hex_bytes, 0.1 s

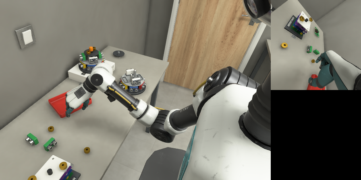R -209 619 600, -24 94 25, -73 -1 -68, 37, tips 15 11 124, 14 83 125, 6 44 74, -10 41 66, -21 39 60. Base. Camera 737, 5 63 78, 100 -7 0

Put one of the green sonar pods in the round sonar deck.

8128708127E98217BD91B8007E37FF7FD81D800800800800800800800800800800800800800
